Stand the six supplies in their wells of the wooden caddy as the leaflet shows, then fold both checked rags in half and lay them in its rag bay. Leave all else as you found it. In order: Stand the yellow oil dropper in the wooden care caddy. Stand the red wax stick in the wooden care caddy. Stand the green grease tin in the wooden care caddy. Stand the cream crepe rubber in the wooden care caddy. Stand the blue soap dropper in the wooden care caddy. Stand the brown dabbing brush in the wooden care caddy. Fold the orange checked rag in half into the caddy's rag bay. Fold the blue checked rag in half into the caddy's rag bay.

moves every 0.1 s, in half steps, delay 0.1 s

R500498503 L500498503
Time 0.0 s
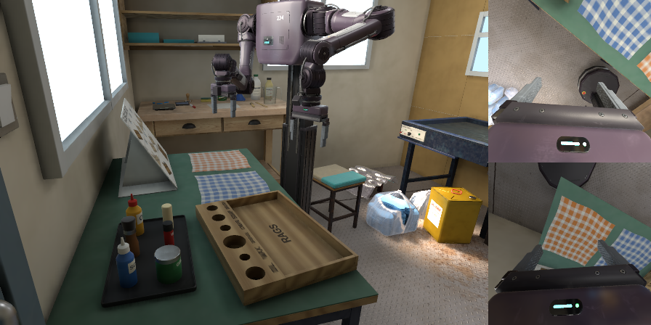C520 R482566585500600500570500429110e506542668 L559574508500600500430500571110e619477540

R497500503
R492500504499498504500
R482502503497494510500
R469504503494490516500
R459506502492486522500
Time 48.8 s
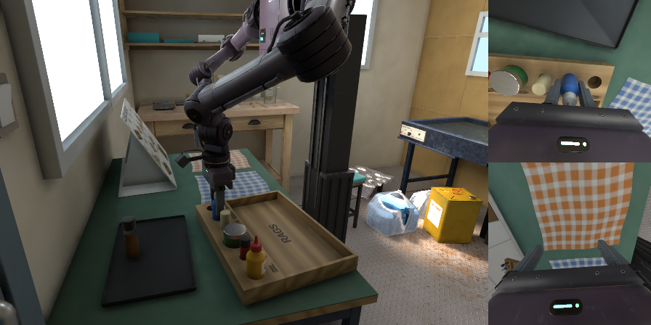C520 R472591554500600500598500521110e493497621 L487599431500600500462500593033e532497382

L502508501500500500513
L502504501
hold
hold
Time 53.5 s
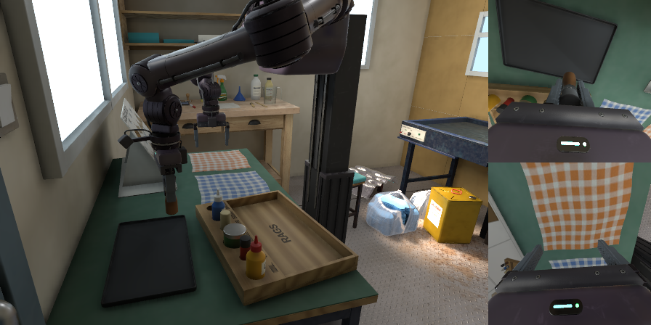C520 R472591554500600500598500521110e493497621 L463583427499600500461500592029e519491385

L575470572e500480494
L575478569e493484499
L570494562e489500507
L549522544e491518511
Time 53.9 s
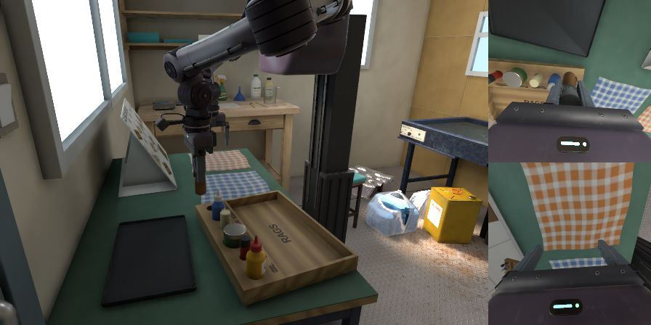C520 R472591554500600500598500521110e493498621 L479578442499600500461500592029e519488384

L525548524e492526512
L509556508e494522510
L504548501e498520509
L503526500
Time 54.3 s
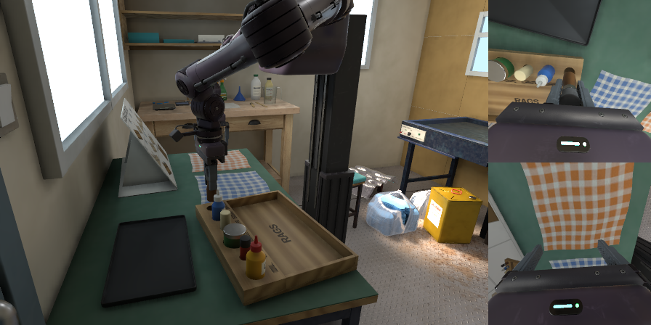C520 R472591554500600500598500521110e493497621 L482589445500600500461500592029e518493386

hold
hold
hold
hold
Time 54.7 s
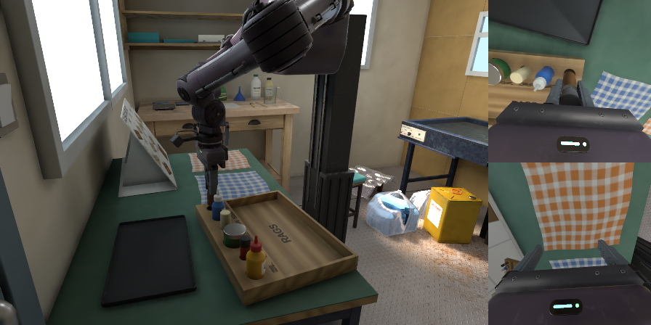C520 R472591554500600500598500521110e493497621 L482590445500600500461500592029e518493387

hold
L501502498
L501506498
L501508498
L501510498
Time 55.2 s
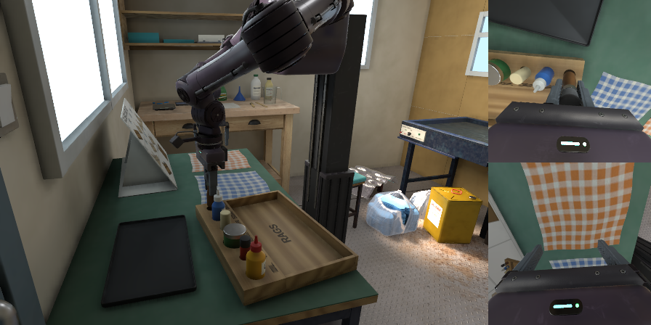C520 R472591554500600500598500521110e493497621 L482591445500600500461500592029e518494387

L503510500
L503510500
L501510498
L501508498
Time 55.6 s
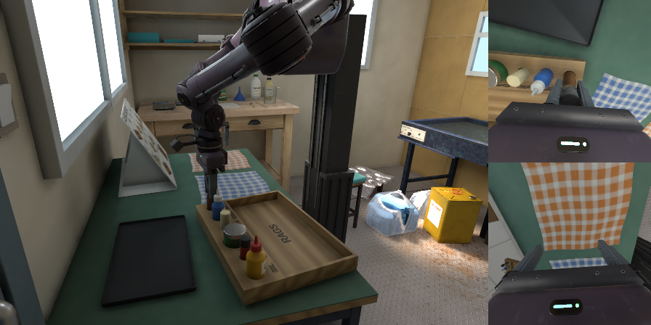C520 R472591554500600500598500521110e493497621 L482594445500600500461500592029e518495387

L503508500
L503510500
L503510500
L503510500
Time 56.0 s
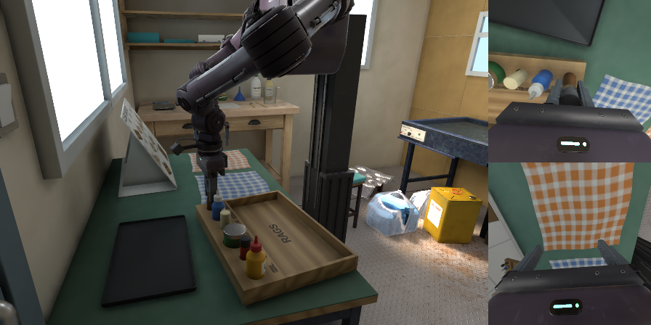C520 R472591554500600500598500521110e493497621 L482596444500600500461500592029e518496388

L503510500
L503508500
L502508501
L500510500
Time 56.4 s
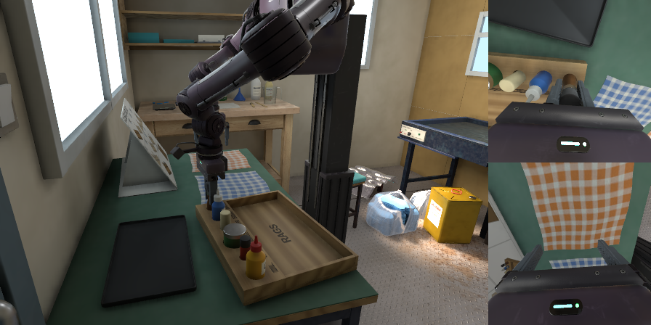C520 R472591554500600500598500521110e493497621 L482598445500600500461500592029e518497388

L501508498500500500513
hold
hold
hold
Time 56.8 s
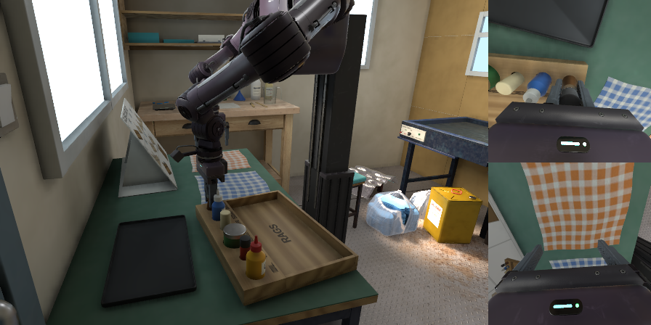C520 R472591554500600500598500521110e493497621 L482600444500600500461500592029e518498388

hold
hold
hold
hold
L528486510
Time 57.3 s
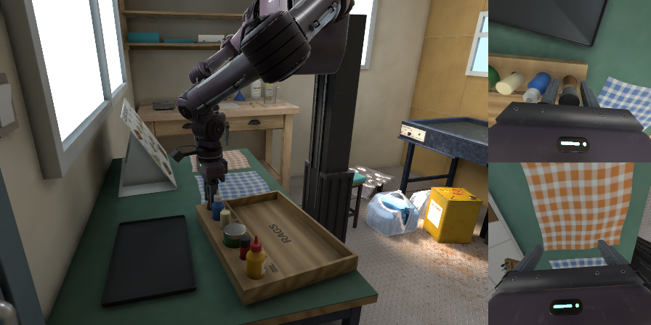C520 R472591554500600500598500521110e493497621 L482600444500600500461500592042e518498388

R503498500500500500460 L553470524500502500508
R503498500500500500460 L565460537500510500500e502492494
R503498500500500500460 L565460550500522500500e485494506
L535474564500542500500
